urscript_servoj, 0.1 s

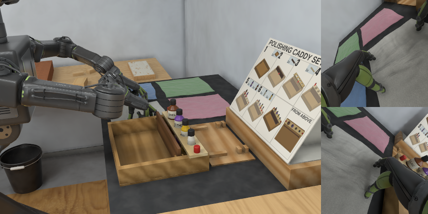R joints 77 11 -96 100 37 -83 95, 476 58 13, 3 6 -100, 100 1 3, 92, tips 15 -7 123, 24 95 126, 6 105 125, -10 41 66, -21 39 60. L joints 66 67 -83 118 -139 58 -115, 473 261 14, 3 -5 -100, -100 0 -3, 96, tips 15 12 123, 24 -95 126, 6 -104 125, -10 -40 66, -22 -39 60. Torso joints 374. Base. Camera 328 -1173 591, 17 91 -39, 98 -21 -5
servoj([1.3436, 0.1920, -1.6686, 1.7397, 0.6479, -1.4434, 1.6598]) # right
rq_move(10) # right
set_thumb([0.015, -0.007, 0.123]) # right
set_index([0.024, 0.095, 0.126]) # right
set_middle([0.006, 0.105, 0.125]) # right
set_ring([-0.010, 0.041, 0.066]) # right
set_little([-0.021, 0.039, 0.060]) # right
servoj([1.1550, 1.1643, -1.4534, 2.0678, -2.4252, 1.0149, -1.9997]) # left
rq_move(0) # left
set_thumb([0.015, 0.012, 0.123]) # left
set_index([0.024, -0.095, 0.126]) # left
set_middle([0.006, -0.104, 0.125]) # left
set_ring([-0.010, -0.040, 0.066]) # left
set_little([-0.022, -0.039, 0.060]) # left
set_torso([0.374])
set_base([0.000, 0.000, 0.0000])

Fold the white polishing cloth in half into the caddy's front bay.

servoj([1.3381, 0.1914, -1.6716, 1.7354, 0.6521, -1.4374, 1.6570]) # right
rq_move(34) # right
set_thumb([0.015, -0.001, 0.125]) # right
set_index([0.024, 0.094, 0.126]) # right
set_middle([0.006, 0.102, 0.126]) # right
set_little([-0.021, 0.039, 0.059]) # right
servoj([1.1481, 1.1637, -1.4576, 2.0628, -2.4340, 1.0075, -1.9969]) # left
rq_move(49) # left
set_thumb([0.015, 0.003, 0.125]) # left
set_index([0.024, -0.094, 0.125]) # left
set_middle([0.006, -0.097, 0.125]) # left
set_ring([-0.010, -0.041, 0.066]) # left
set_little([-0.021, -0.039, 0.060]) # left
